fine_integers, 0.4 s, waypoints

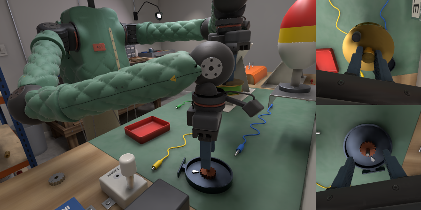R 962 -199 913, 0 0 -100, 40 -92 0, 55. L 902 -19 1059, 0 0 -100, 95 -32 0, 23. Base. Camera 1154 -508 1174, -71 62 -34, 67 73 -8
96231,-19907,91293,-30711,-6410,-36,5543,90196,-1863,105929,-25452,-18344,1,2267,0,0,0

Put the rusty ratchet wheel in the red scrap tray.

96324,-19824,86783,-30711,-6412,-54,5543,90220,-1845,105973,-25452,-18347,7,0,7,-3,0
